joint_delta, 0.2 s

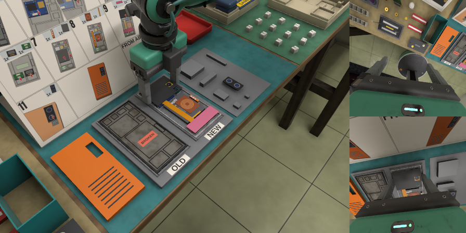R joints 90 51 -97 109 -92 83 -108, 551 -248 31, 0 0 -100, -24 -97 0, 76. L joints 103 45 -81 113 -74 103 -109, 499 183 234, 0 0 -100, 0 -100 0, 110. Torso joints 529. Camera 306 128 467, 31 -56 -77, -87 -49 1

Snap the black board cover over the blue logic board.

R500500500500501500504514
